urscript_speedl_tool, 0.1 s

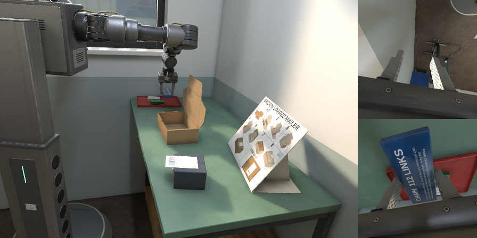R -47 430 1467, -3 96 28, -98 3 -20, 59. L -637 283 1393, -42 91 3, 10 8 -99, 50. Base. Camera 1407, 2 38 92, 100 -6 0

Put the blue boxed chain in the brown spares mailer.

speedl(in_tool([0.200, 0.089, -0.075, -0.01, 0.00, -0.11]), a=5) # right
rq_move(123) # right
speedl(in_tool([0.000, 0.000, 0.000, 0.00, 0.00, 0.00]), a=5) # left
rq_move(139) # left
set_base([0.000, 0.000, 0.00])
